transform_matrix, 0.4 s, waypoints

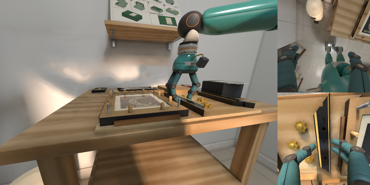R 428 -310 833, 0 0 -100, 17 99 0, 43, tips 0 -31 145, 12 29 147, -12 29 146. L 359 192 1070, 0 0 -100, 0 -100 0, 126, tips 0 75 145, 12 -74 147, -12 -74 147. Base. Camera 178 -35 926, 91 -36 -22, -37 -93 0
right matrix: -0.986 0.168 -0.005 0.428 0.168 0.986 0.001 -0.310 0.005 0.001 -1.000 0.833; gripper: 0.043; thumb: 0.000 -0.031 0.145; index: 0.012 0.029 0.147; middle: -0.012 0.029 0.146
left matrix: 1.000 0.000 0.000 0.359 0.000 -1.000 0.000 0.192 0.000 0.000 -1.000 1.070; gripper: 0.126; thumb: 0.000 0.075 0.145; index: 0.012 -0.074 0.147; middle: -0.012 -0.074 0.147
base: 0.000 0.000 0.000

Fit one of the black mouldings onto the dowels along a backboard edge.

right matrix: -0.986 0.169 -0.003 0.428 0.169 0.986 0.002 -0.310 0.003 0.001 -1.000 0.829; gripper: 0.035; thumb: 0.000 -0.027 0.145; index: 0.012 0.024 0.147; middle: -0.012 0.024 0.146
left matrix: 1.000 0.001 0.000 0.359 0.001 -1.000 0.000 0.192 0.000 0.000 -1.000 1.070
